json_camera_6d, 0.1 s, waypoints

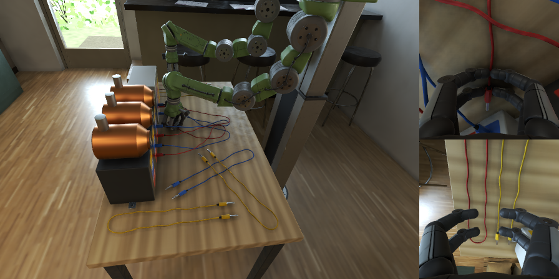R -223 -388 1293, -5 75 66, 24 65 -72, 33, tips 18 -24 131, 18 25 130, -18 24 131, -18 -25 130. L -178 -63 1077, -9 74 67, -57 51 -64, 0, tips 18 9 131, 18 -6 132, -18 -15 131, -18 14 131. Base. Camera 672, 6 -75 -66
{"right": {"position": [-0.223, -0.388, 1.293], "rotation": [0.970, -0.119, 0.214, 0.239, 0.654, -0.718], "gripper": 0.033, "thumb": [0.018, -0.024, 0.131], "index": [0.018, 0.025, 0.130], "middle": [-0.018, 0.024, 0.131], "ring": [-0.018, -0.025, 0.130]}, "left": {"position": [-0.178, -0.063, 1.077], "rotation": [0.814, 0.443, -0.375, -0.573, 0.512, -0.640], "gripper": 0.000, "thumb": [0.018, 0.009, 0.131], "index": [0.018, -0.006, 0.132], "middle": [-0.018, -0.015, 0.131], "ring": [-0.018, 0.014, 0.131]}, "base": [0.000, 0.000, 0.000]}

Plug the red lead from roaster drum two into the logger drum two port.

{"right": {"position": [-0.224, -0.388, 1.292], "rotation": [0.970, -0.120, 0.213, 0.239, 0.654, -0.718], "gripper": 0.033, "thumb": [0.018, -0.024, 0.131], "index": [0.018, 0.025, 0.130], "middle": [-0.018, 0.026, 0.130], "ring": [-0.018, -0.025, 0.130]}, "left": {"position": [-0.178, -0.060, 1.079], "rotation": [0.815, 0.443, -0.375, -0.573, 0.513, -0.639], "gripper": 0.000, "thumb": [0.018, 0.006, 0.128], "index": [0.018, 0.001, 0.127], "middle": [-0.018, -0.008, 0.128], "ring": [-0.018, 0.007, 0.128]}, "base": [0.000, 0.000, 0.000]}
